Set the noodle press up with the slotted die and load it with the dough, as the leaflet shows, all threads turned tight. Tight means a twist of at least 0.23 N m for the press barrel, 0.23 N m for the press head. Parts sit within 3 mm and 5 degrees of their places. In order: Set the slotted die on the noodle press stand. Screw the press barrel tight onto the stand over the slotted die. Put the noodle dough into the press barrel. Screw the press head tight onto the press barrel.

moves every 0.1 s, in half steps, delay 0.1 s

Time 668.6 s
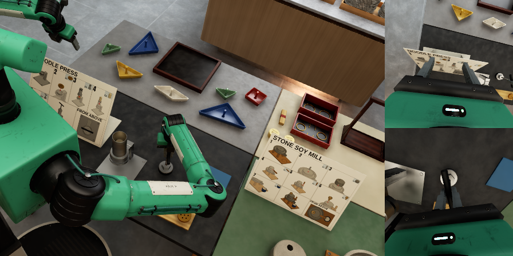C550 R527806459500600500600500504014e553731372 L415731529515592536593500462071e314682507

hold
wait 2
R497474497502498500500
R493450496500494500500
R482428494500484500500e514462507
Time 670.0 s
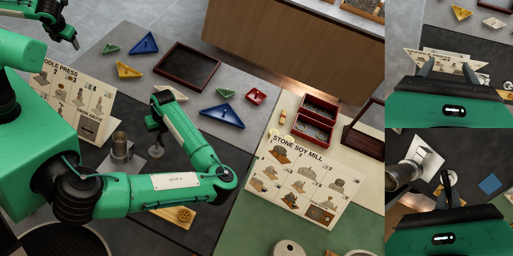C550 R512771456501600500589499546014e558715375 L415731529515592536593500462071e314683507

R456412489500464500500
R456414489500464500500
R454416489500464502500
R449424486500464502500
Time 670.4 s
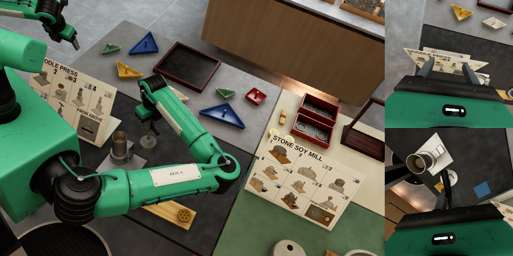C550 R502753454501600500573499568014e558706380 L415731529515592536593500462071e314683507

R443432486500466500500
R436450485500468500500
R432468484500470500500
R447488487500478500500
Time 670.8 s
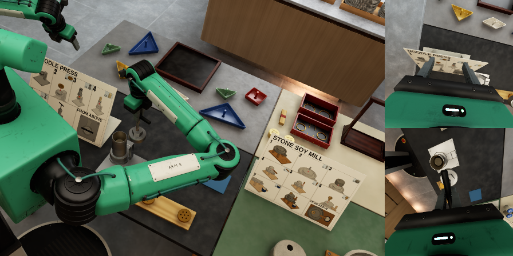C550 R490739451500600500554500584014e556699387 L415731529515592536593500462071e314683507

R466500488500486500500
R482504492500492500500
R490502494500494500500
R495498495
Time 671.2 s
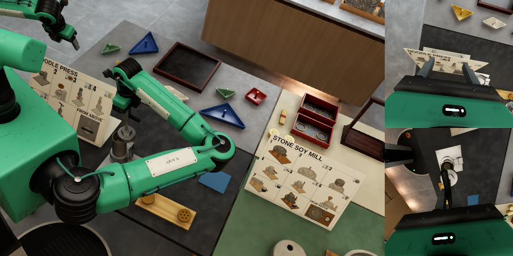C550 R482739450500600500543500591014e553699392 L415731529515592536593500462071e314682507

hold
hold
hold
hold
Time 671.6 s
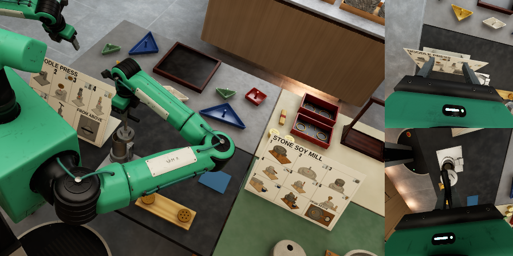C550 R481739449500600500542500591014e553699392 L415731529515592536593500462071e314682507

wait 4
R486504502
R471512509
R470518512
R478518510
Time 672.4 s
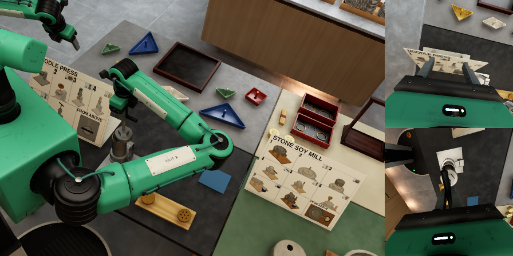C550 R478741451501600500542500591014e550701396 L415731529515592536593500462071e314683507

R488518503
R497518497
R500516494
R501514496
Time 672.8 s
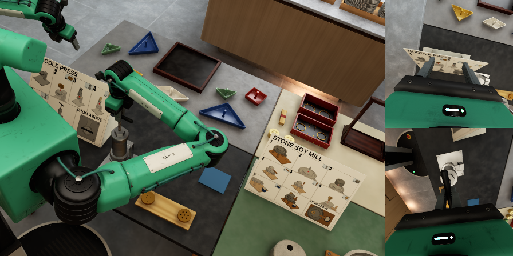C550 R476746452500600500542500591014e550703397 L415731529515592536593500462071e314682507

hold
R499506494500508500500
R499506494500544500500
R499508494500582502500
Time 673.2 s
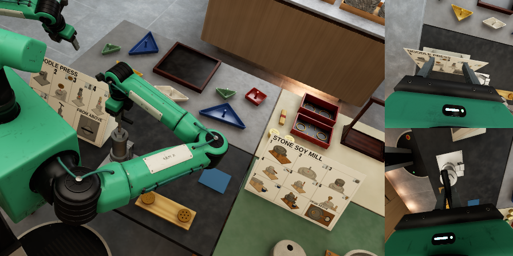C550 R476746452500600501547499588014e549704397 L415731529515592536593500462071e314682507

R499508494500602502500
R499508494500608500500
R499508496500608500500
R499508496500608500500
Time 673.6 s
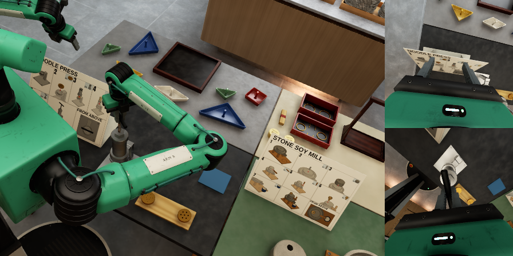C550 R475746452500600501590500543014e549705397 L415731529515592536593500462071e314682507

R499506496500608500500e504488499
R500506498500602500500e504472501
R500506498500564500500
R500506498502526500500
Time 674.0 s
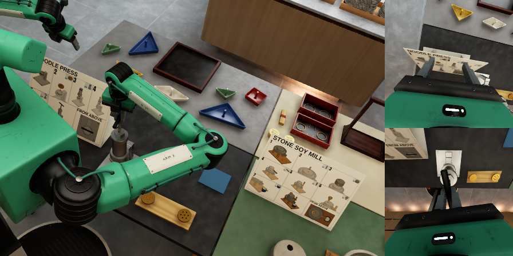C550 R475746452500600500595500468014e549703397 L415731529515592536593500462071e314682507

hold
hold
R499508496500500500515
hold
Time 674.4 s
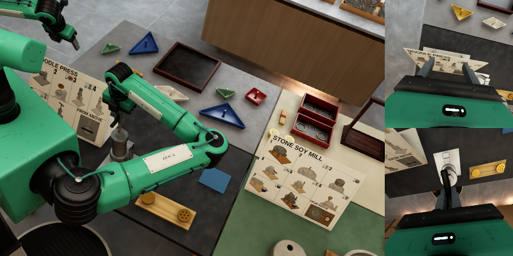C550 R475747452500600501591500458015e549703397 L415731529515592536593500462071e314683507

R501504498
hold
R501492496
R499466496
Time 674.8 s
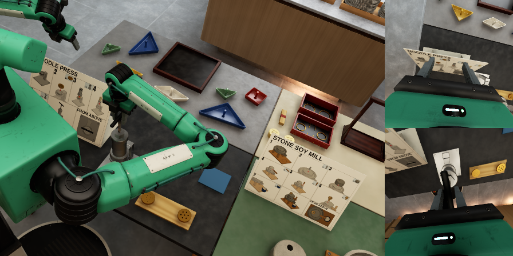C550 R475748453500600500591500458029e550703397 L415731529515592536593500462071e314683507

R499444504
R498458540
R496484571
R496498557
